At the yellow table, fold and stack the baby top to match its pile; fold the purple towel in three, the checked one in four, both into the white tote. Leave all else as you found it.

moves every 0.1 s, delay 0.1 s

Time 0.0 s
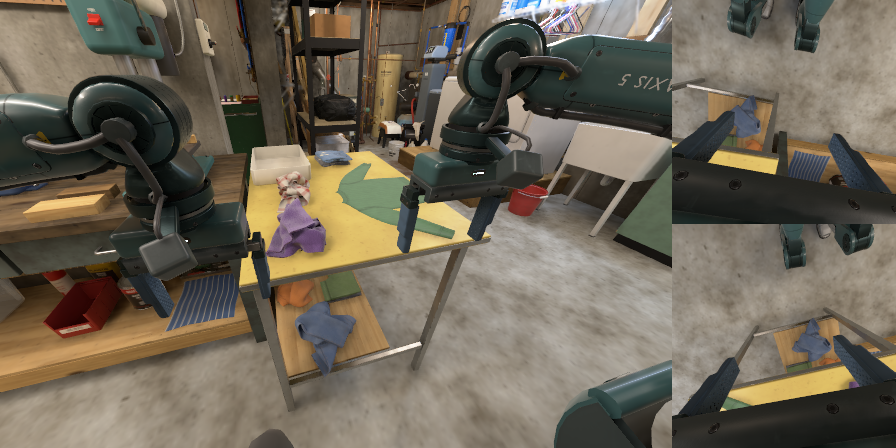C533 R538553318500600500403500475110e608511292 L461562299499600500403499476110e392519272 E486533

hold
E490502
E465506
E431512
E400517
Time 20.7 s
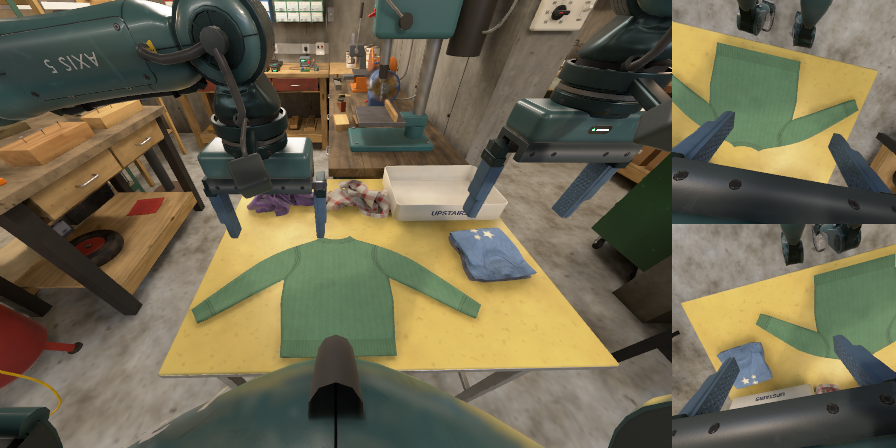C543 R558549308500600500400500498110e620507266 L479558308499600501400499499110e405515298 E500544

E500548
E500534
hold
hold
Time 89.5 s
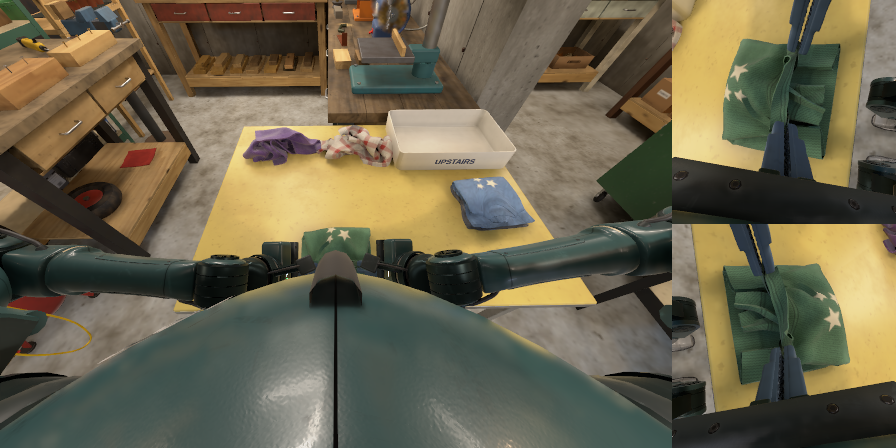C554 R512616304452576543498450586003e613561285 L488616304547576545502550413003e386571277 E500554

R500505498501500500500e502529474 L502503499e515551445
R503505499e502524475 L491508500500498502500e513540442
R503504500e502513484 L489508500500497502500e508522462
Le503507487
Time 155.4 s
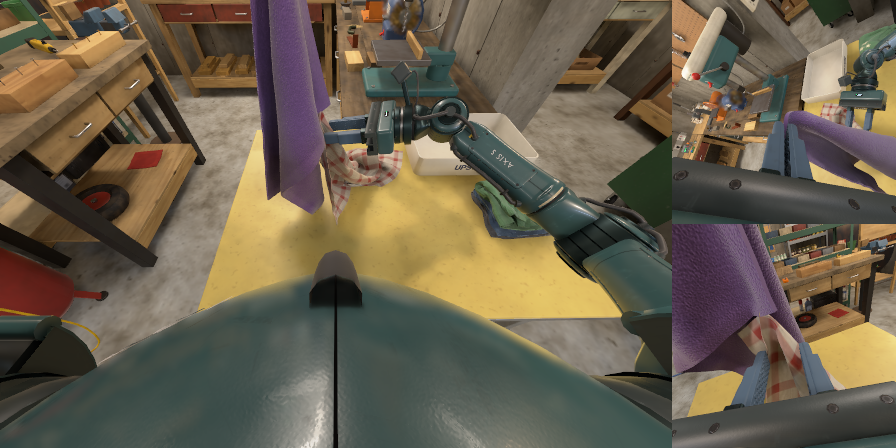C554 R494566356404521518519500598036e597574292 L479489350564547562501579439003e390508286 E500554

R500499500500500500490
R500499500500500500490
R500500500500500500493
hold
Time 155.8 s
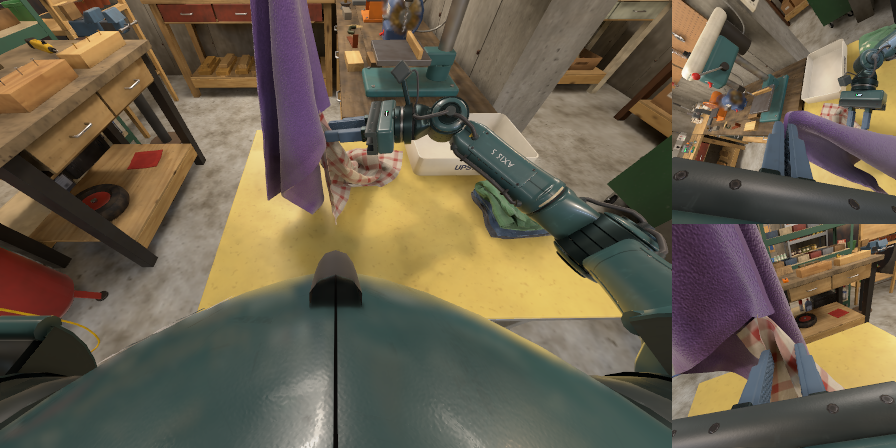C554 R494566356404521518519500598022e597574292 L479489350564547562501579439003e390508286 E500554

hold
R500500500500500500481
hold
hold
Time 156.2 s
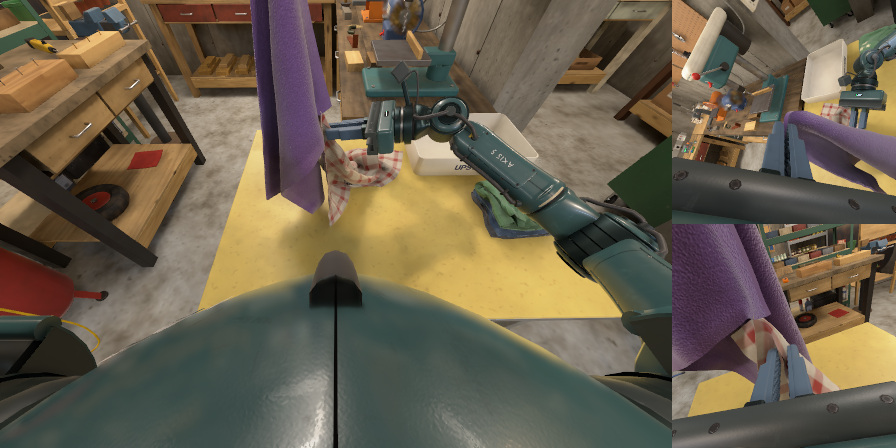C554 R494566356404521518519500598003e597574292 L479489350564547562501579439003e390508286 E500554

hold
hold
hold
hold
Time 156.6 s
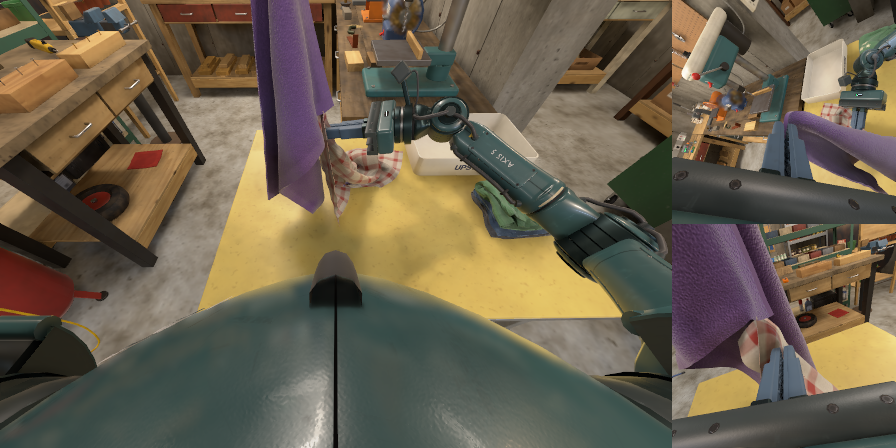C554 R494566356404521518519500598002e597574292 L479489350564547562501579439003e390508286 E500554

hold
hold
hold
hold
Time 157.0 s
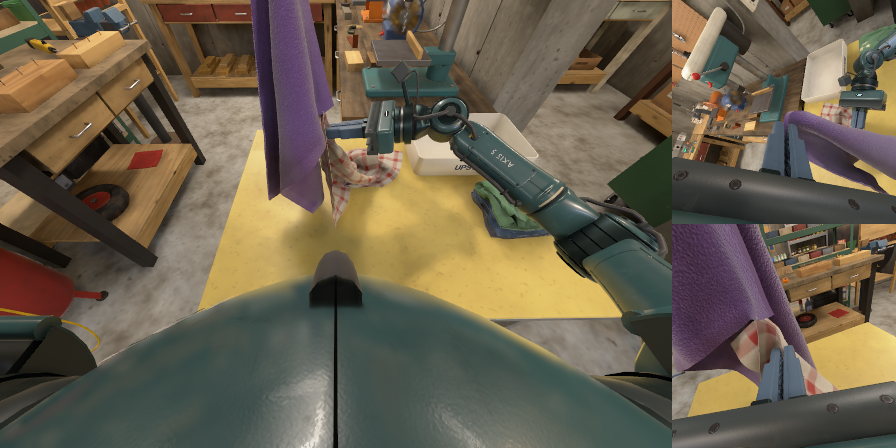C554 R494566356404521518519500598002e597574292 L479489350564547562501579439003e390508286 E500554

R501502500
R502504501
R504506502
R505508502
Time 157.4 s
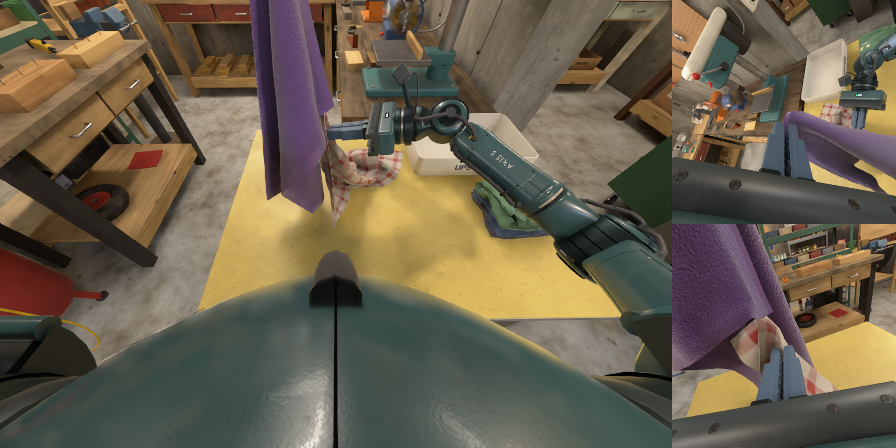C554 R495567356404521518519500598002e597574292 L479489350564547561501579439003e390508286 E500554

R506509502
R506509502
R504507502
R503506501
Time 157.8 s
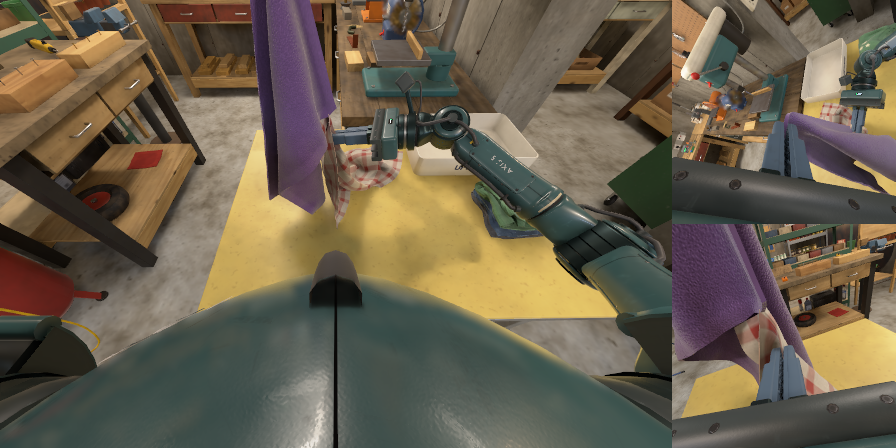C554 R497571357404520518519500598002e598576290 L479489350563547561501579438003e390508286 E500554

hold
hold
hold
hold
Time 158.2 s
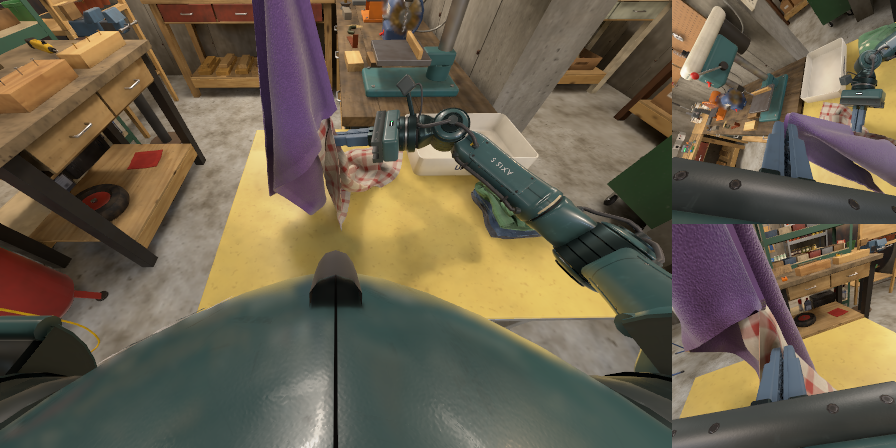C554 R498571357404520518519500598002e598577290 L479489350563547561501579438003e390507286 E500554

hold
hold
hold
hold
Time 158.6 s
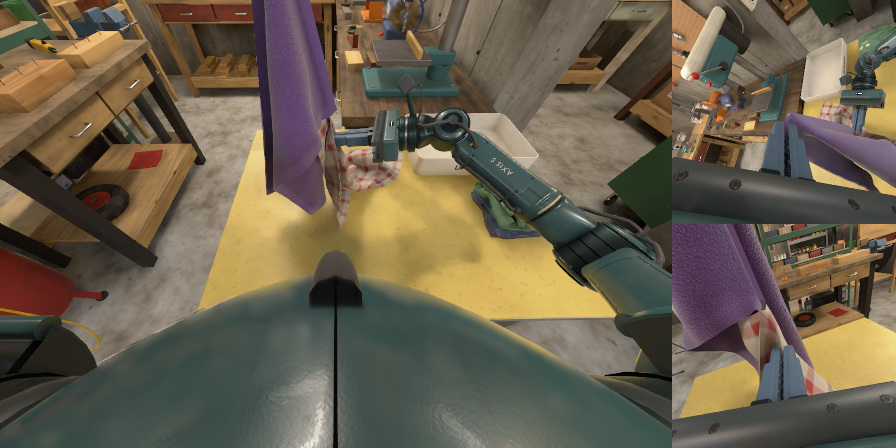C554 R498571357404520518519500598002e598577290 L479489350563547561501579439003e390507286 E500554

hold
hold
hold
hold
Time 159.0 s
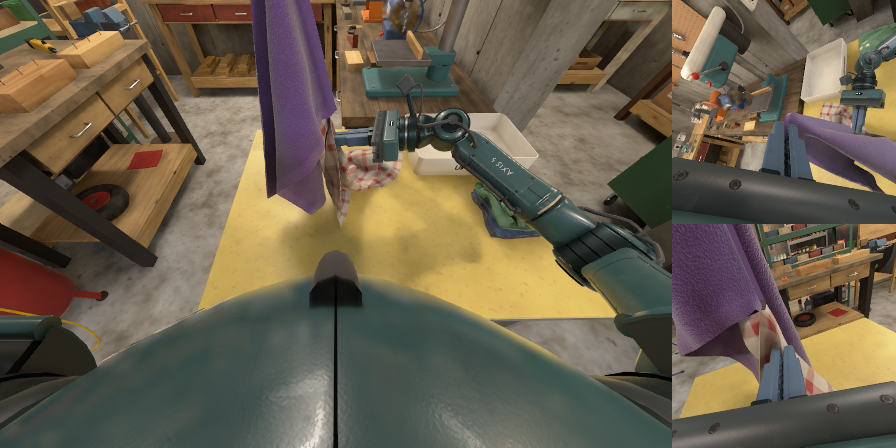C554 R498571357404520518519500598002e598577290 L479489350563547561501579439003e390507286 E500554

hold
hold
hold
hold
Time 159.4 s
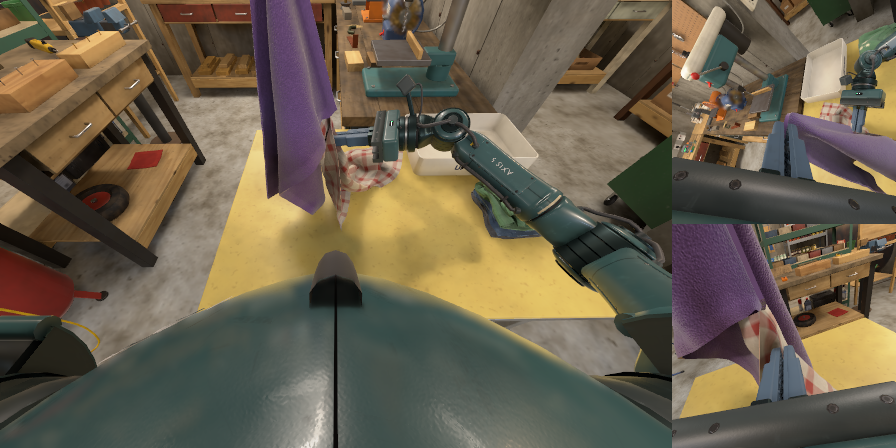C554 R498571357404520518519500598002e598577290 L479489350563547561501579439003e390507286 E500554

hold
hold
hold
hold
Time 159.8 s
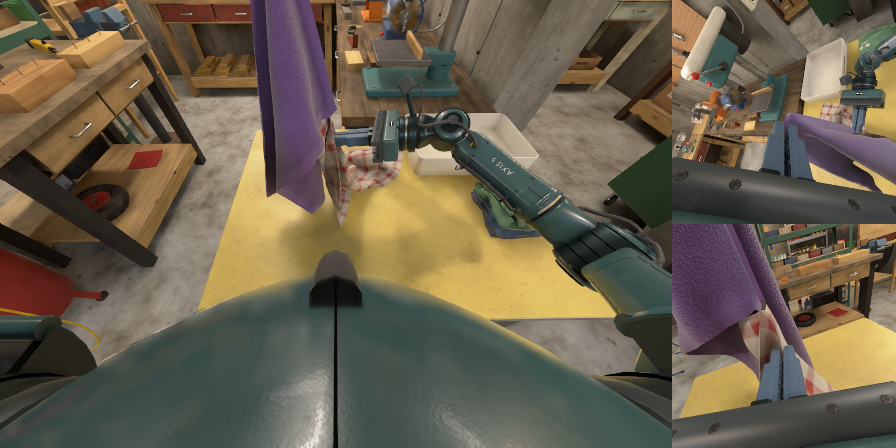C554 R498571357404520518519500598002e598577290 L479489350563547561501579439003e390507286 E500554

hold
hold
hold
hold
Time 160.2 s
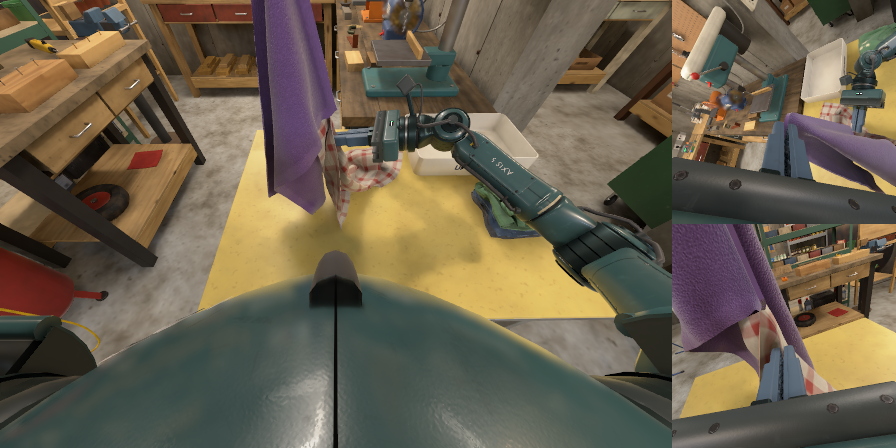C554 R498571357404520518519500598002e598577290 L479489350563547561501579439003e390507286 E500554

hold
hold
hold
hold
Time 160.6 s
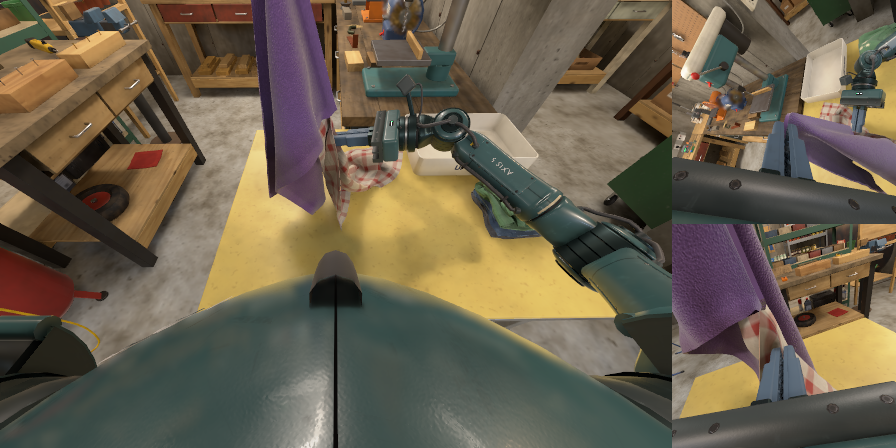C554 R498571357404520518519500598002e598577290 L479489350563547561501579439003e390507286 E500554

hold
hold
hold
hold
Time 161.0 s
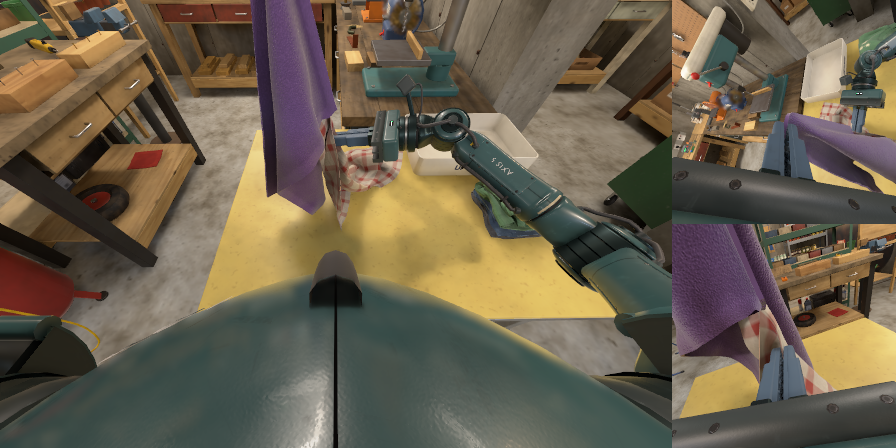C554 R498571357404520518519500598002e598577290 L479489350563547561501579439003e390507286 E500554

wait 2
R502503501
R504504502
R507505504
R509507505
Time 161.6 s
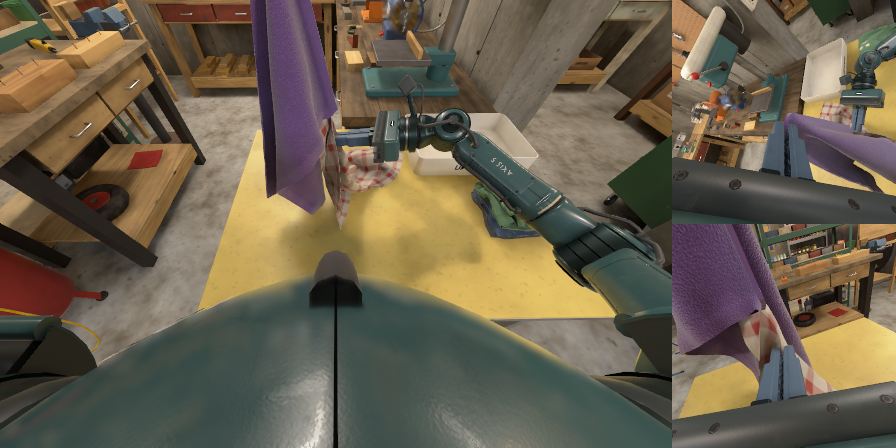C554 R498571357404520518519500598002e598577290 L479489350563547561501579439003e390507286 E500554

R511509505
R511509505
R509508504 L499497499500500499500
R506508504
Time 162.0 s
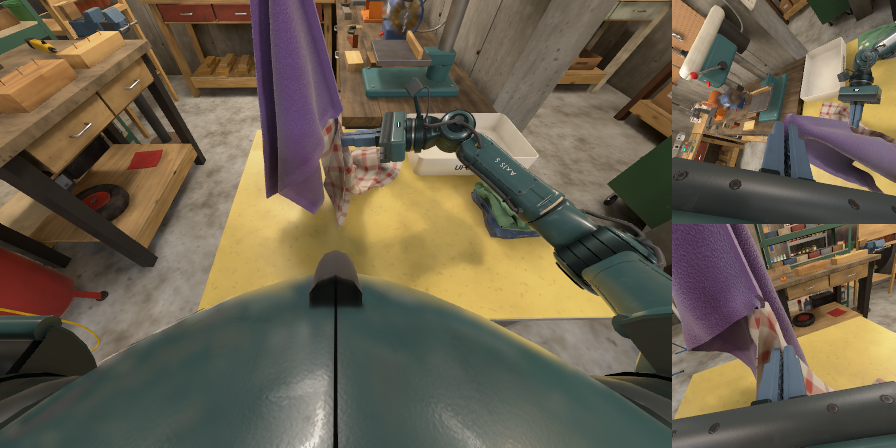C554 R502573360404519518518500598002e598578289 L480490350563548561501579438003e390507286 E500554

L499496499
R502506501
hold
hold
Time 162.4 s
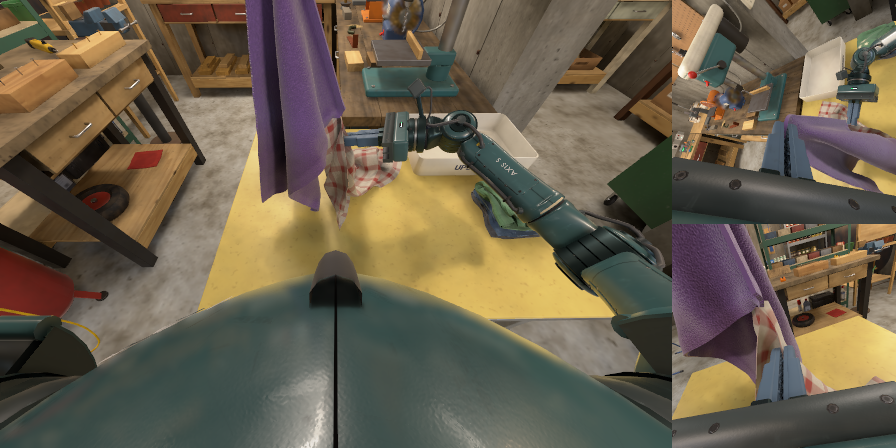C554 R503574361403519518518500598002e598578289 L480490350563548561500578438003e390507287 E500554

hold
hold
hold
hold
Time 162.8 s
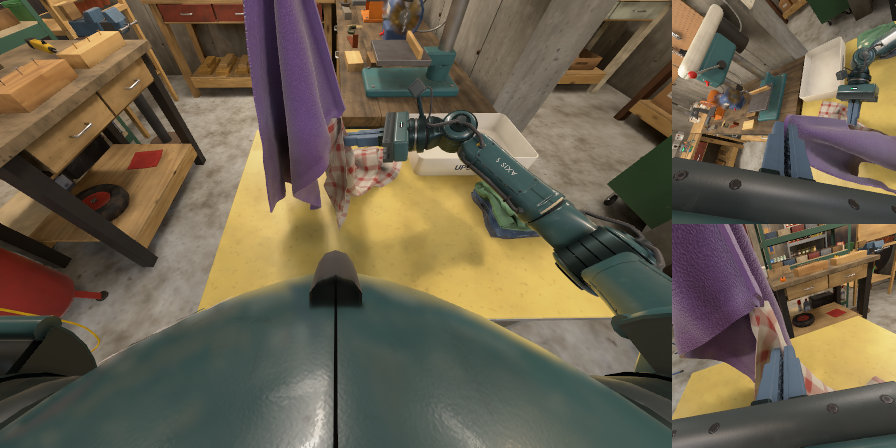C554 R503574361403519518518500598002e598578289 L480490350563548561500578438003e390507287 E500554

hold
hold
hold
hold
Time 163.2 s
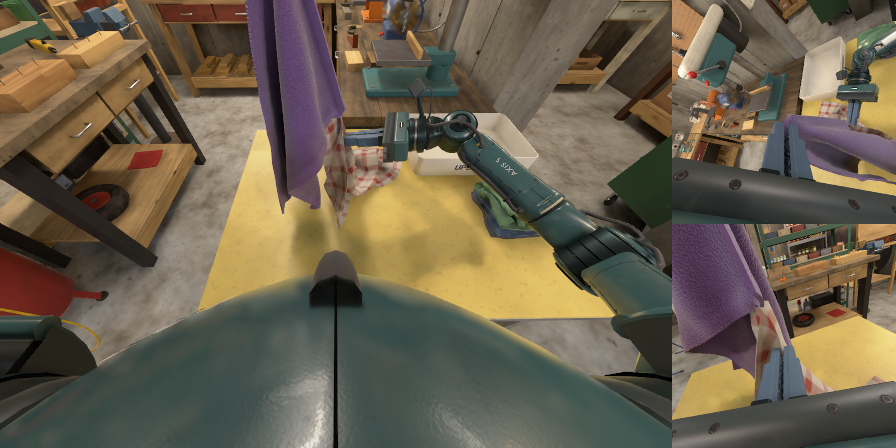C554 R503574361404519518518500598002e598578289 L480490350563548561500578438003e390507287 E500554

hold
hold
hold
hold
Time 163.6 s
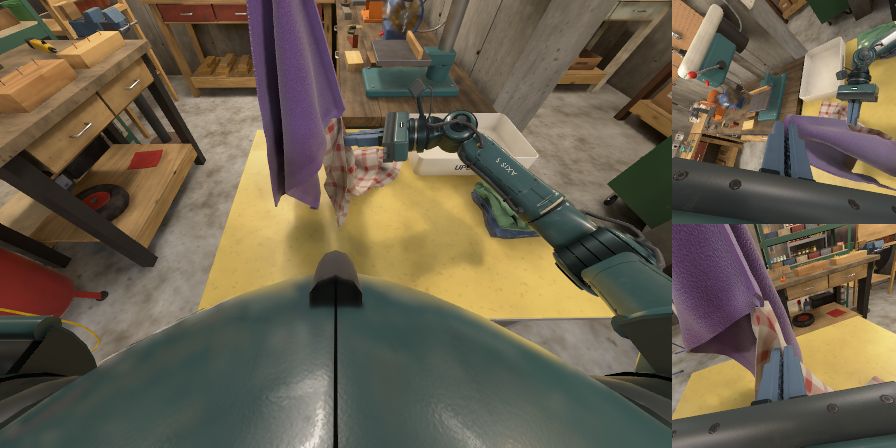C554 R503574361404519518518500598002e598578289 L480490350563548561500578438003e390507287 E500554

hold
hold
hold
hold
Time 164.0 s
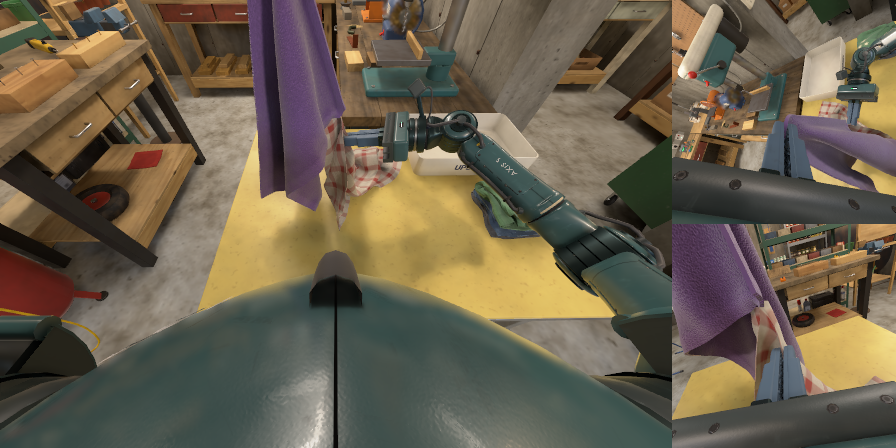C554 R503574361404519518518500598002e598578289 L480490350563548561500578438003e390507287 E500554

hold
hold
hold
hold
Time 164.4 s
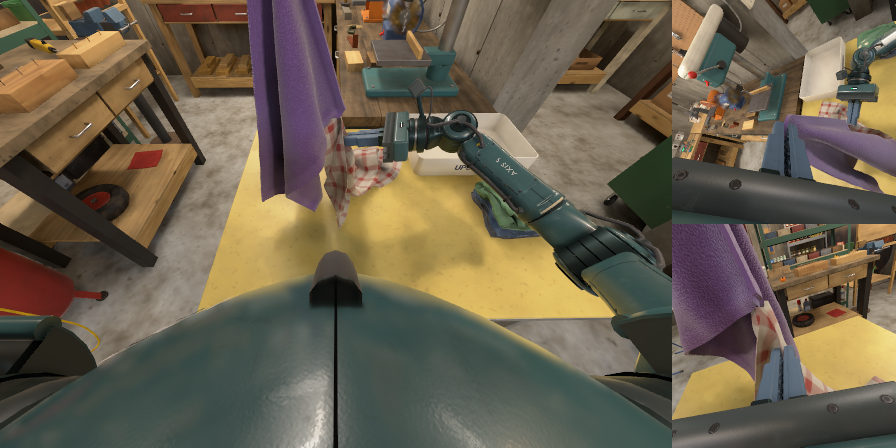C554 R503574361404519518518500598002e598578289 L480490350563548561500578438003e390507287 E500554

hold
hold
hold
hold
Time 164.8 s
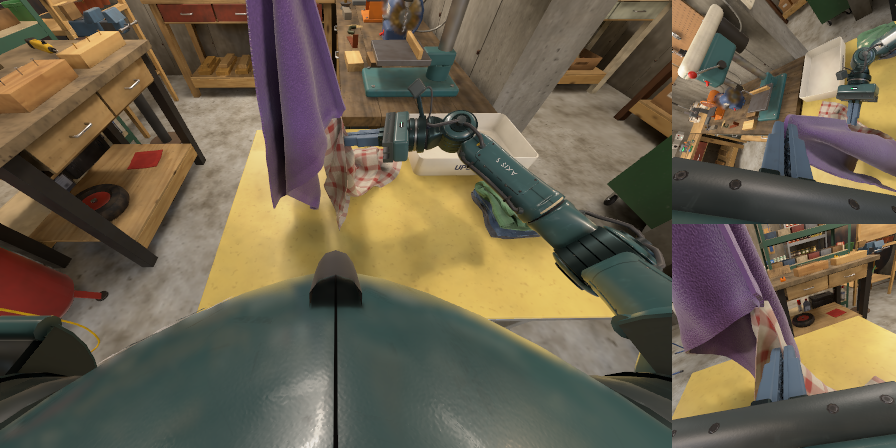C554 R503574361404519518518500598002e598578289 L480490350563548561500578438003e390507287 E500554

hold
hold
hold
hold
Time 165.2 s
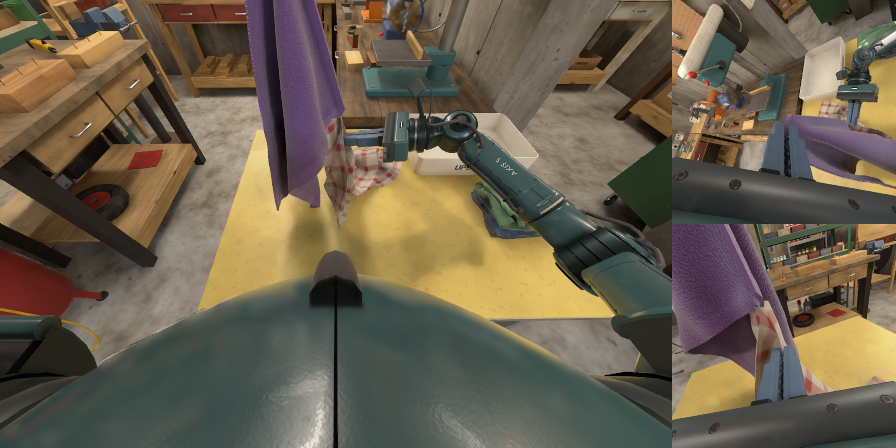C554 R503574361404519518518500598002e598578289 L480490350563548561500578438003e390507287 E500554

hold
hold
hold
hold
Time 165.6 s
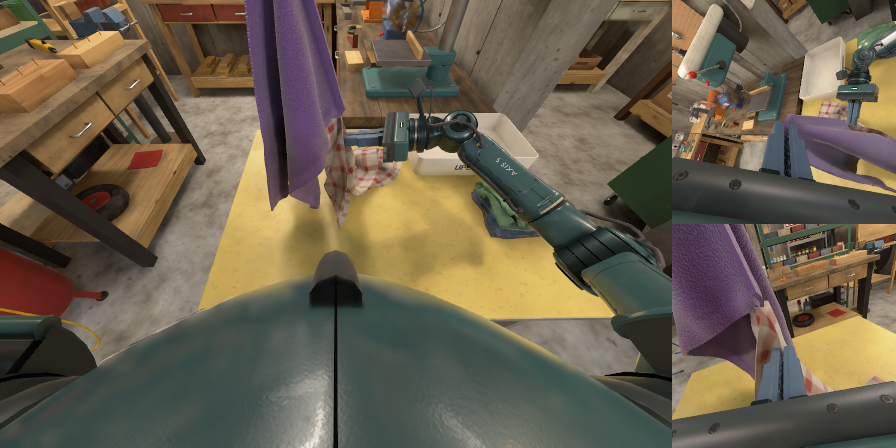C554 R503574361404519518518500598002e598578289 L480490350563548561500578438003e390507287 E500554

hold
hold
hold
hold
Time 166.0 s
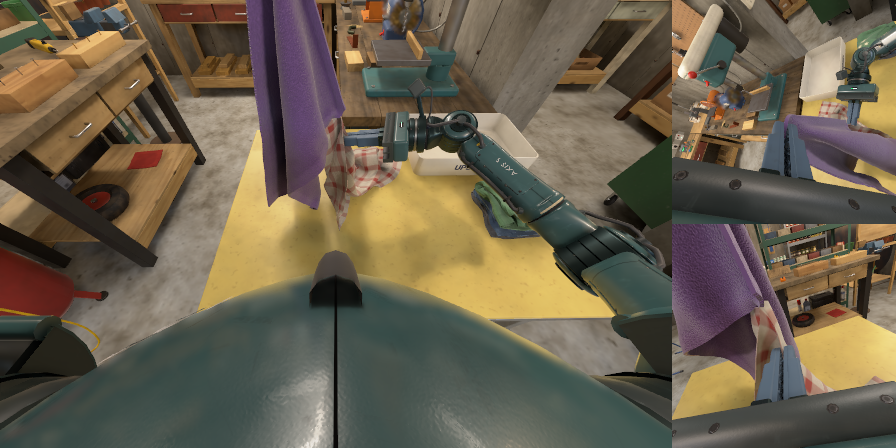C554 R503574361404519518518500598002e598578289 L480490350563548561500578438003e390507287 E500554

hold
hold
hold
hold
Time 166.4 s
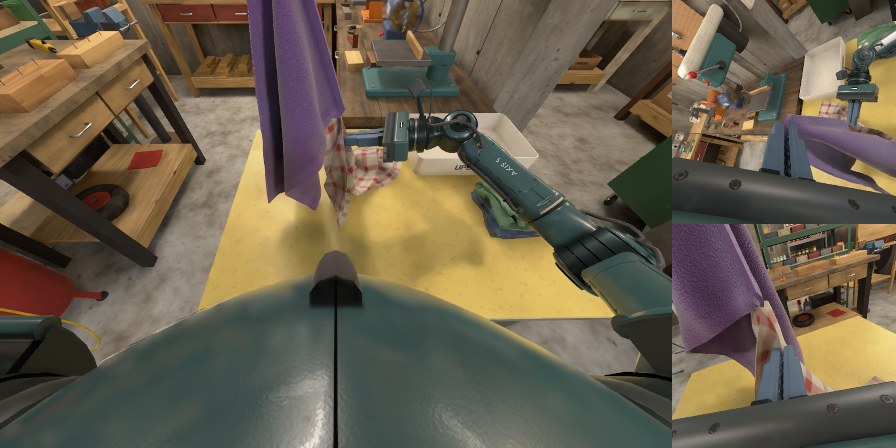C554 R503574361404519518518500598002e598578289 L480490350563548561500578438003e390507287 E500554

hold
hold
hold
hold
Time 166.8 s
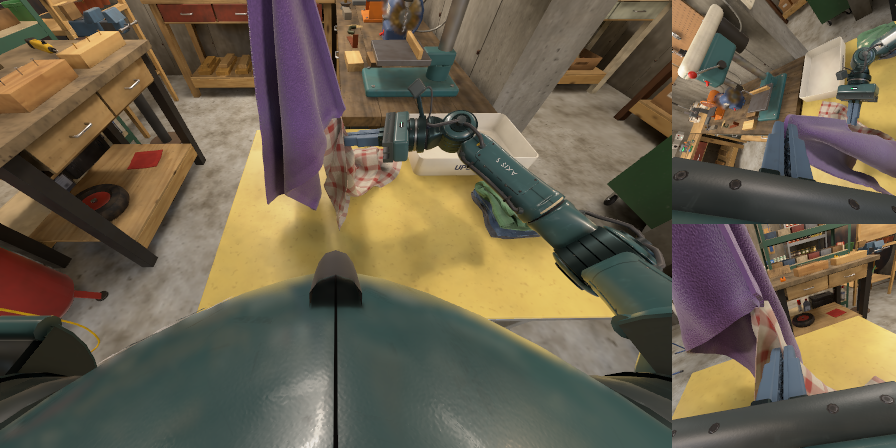C554 R503574361404519518518500598002e598578289 L480490350563548561500578438003e390507287 E500554

hold
hold
hold
hold
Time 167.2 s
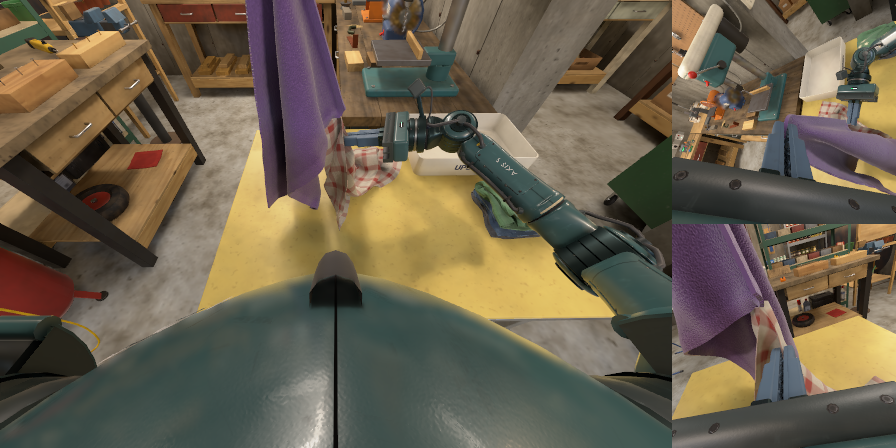C554 R503574361404519518518500598002e598578289 L480490350563548561500578438003e390507287 E500554

hold
hold
hold
hold
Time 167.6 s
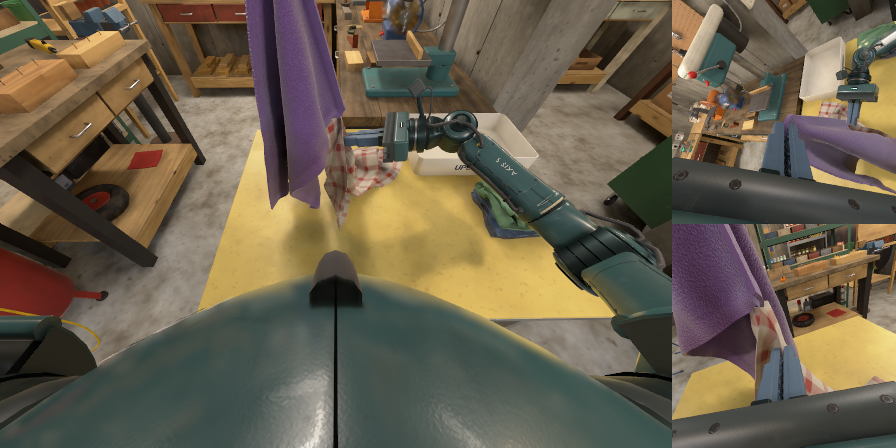C554 R503574361404519518518500598002e598578289 L480490350563548561500578438003e390507287 E500554

hold
hold
hold
hold
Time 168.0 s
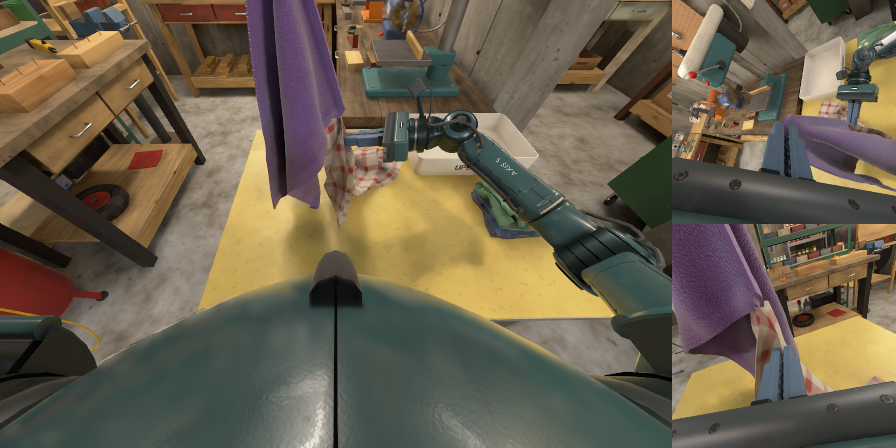C554 R503574361404519518518500598002e598578289 L480490350563548561500578438003e390507287 E500554

hold
hold
hold
hold
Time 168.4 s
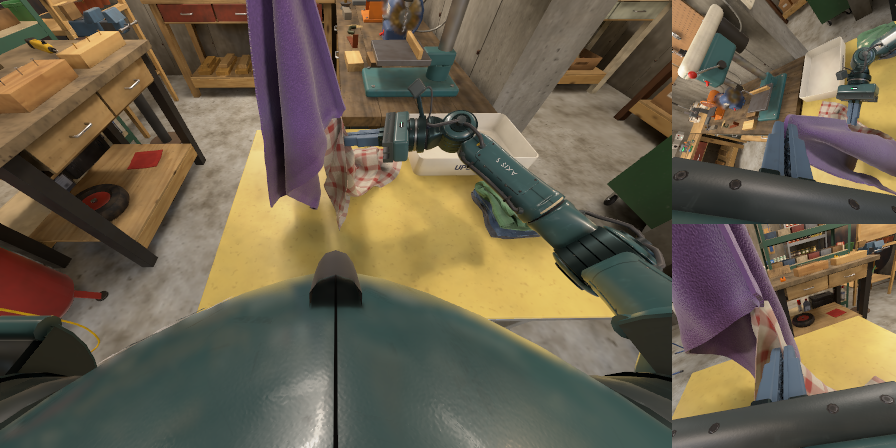C554 R503574361404519518518500598002e598578289 L480490350563548561500578438003e390507287 E500554

hold
hold
hold
hold
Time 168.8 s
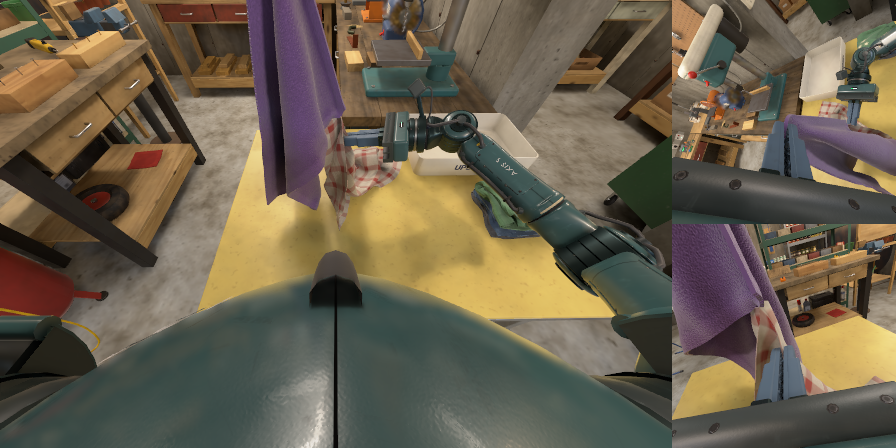C554 R503574361404519518518500598002e598578289 L480490350563548561500578438003e390507287 E500554

hold
R503512500
R505517501
R505514501
hold
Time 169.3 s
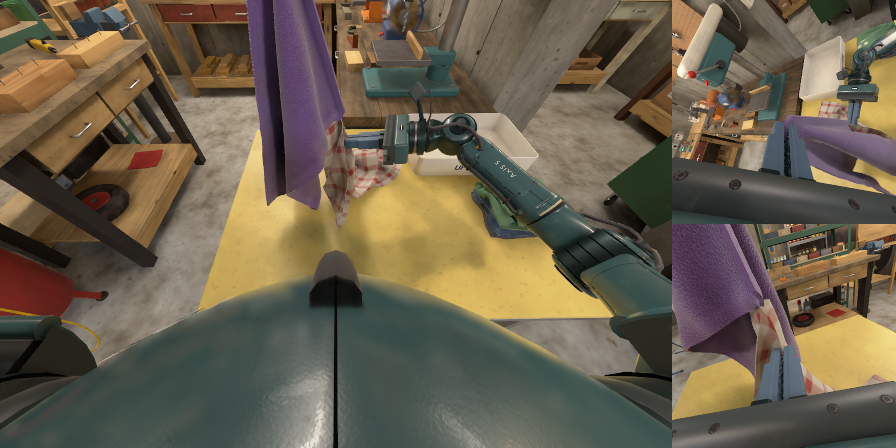C554 R504575361403518518518500598002e598579288 L480491350563549561500578437003e391507287 E500554

R502509500
hold
hold
hold
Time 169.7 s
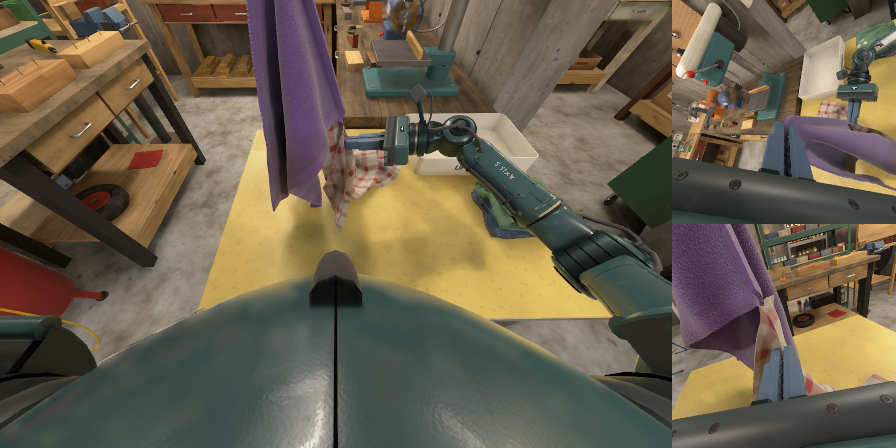C554 R504576361403518518518499598002e598579288 L480491350563549561500578437003e391507287 E500554

hold
hold
hold
hold
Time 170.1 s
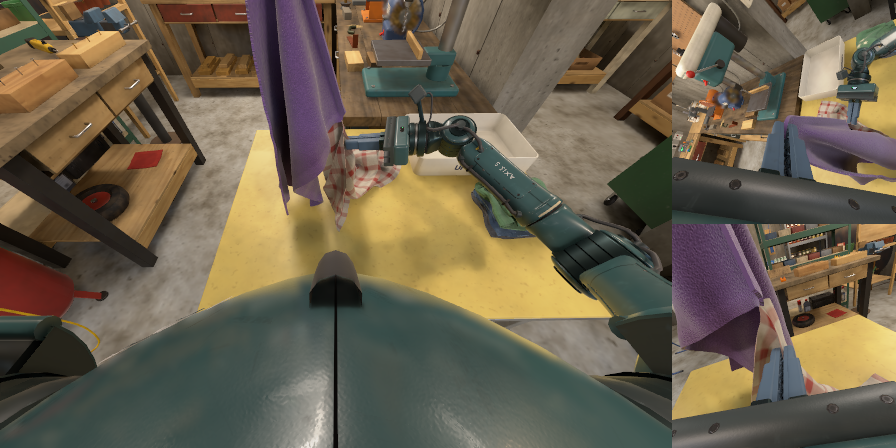C554 R504576361403518518518499598002e598579288 L480491350563549561500578437003e391507287 E500554

hold
hold
hold
hold
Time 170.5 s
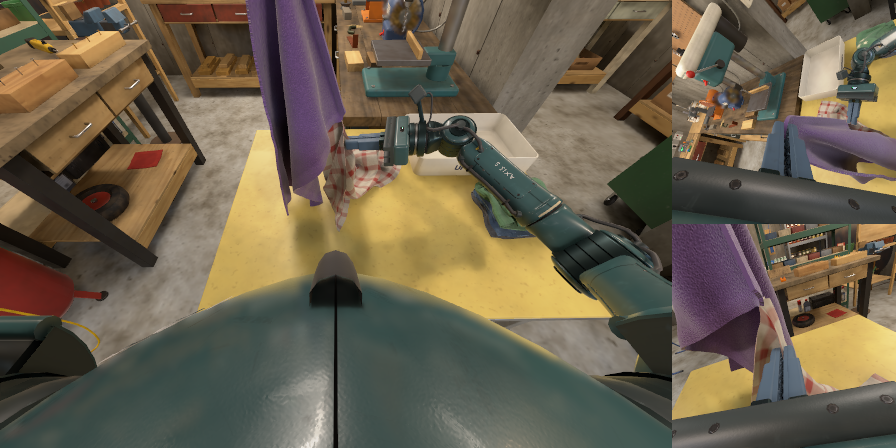C554 R504576361403518518518500598002e598579288 L480491350563549561500578437003e391507287 E500554

hold
hold
hold
hold
